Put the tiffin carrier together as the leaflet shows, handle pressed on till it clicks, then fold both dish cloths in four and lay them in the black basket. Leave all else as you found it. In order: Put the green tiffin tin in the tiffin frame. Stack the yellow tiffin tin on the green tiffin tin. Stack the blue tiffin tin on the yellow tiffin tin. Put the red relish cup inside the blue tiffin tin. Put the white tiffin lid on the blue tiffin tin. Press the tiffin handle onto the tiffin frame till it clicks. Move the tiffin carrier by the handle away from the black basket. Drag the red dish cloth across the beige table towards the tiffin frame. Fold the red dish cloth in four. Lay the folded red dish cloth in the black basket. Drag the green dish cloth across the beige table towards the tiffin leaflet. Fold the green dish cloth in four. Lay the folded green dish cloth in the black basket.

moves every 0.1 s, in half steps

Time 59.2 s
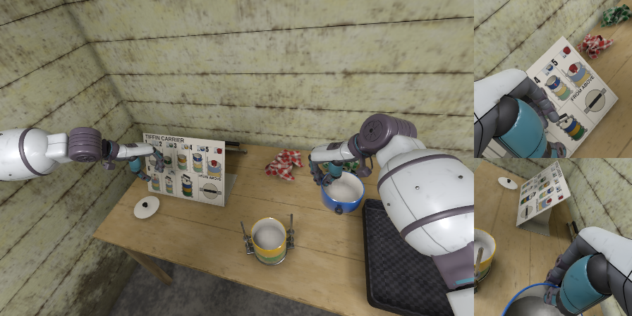C544 R547644365500600500429500571000t521548653i531563655m506565654e568600239 L399645392500600500438500421034t521469653i530415655m506415654e272574339

R441442485500538502500e516474459
R441452485500538502500
R443460485500538502500
R443464485500538500500
R441470485500538500500
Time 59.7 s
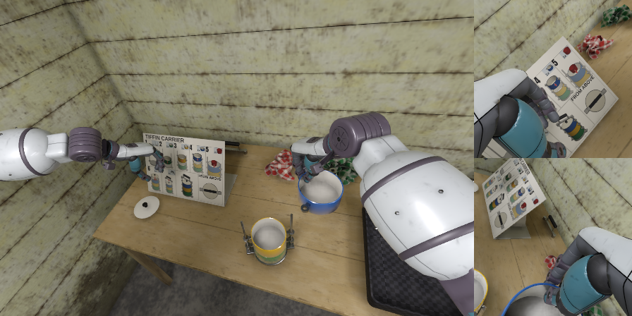C544 R532633361500600500457500590000t521548653i531563655m505565653e572594230 L399645392500600500438500421034t521469653i530415655m506415654e272574339

R441470487500538502500
R443472485500538502500
R443474485500538500500
R443474485500538500500
R441476487498538500500
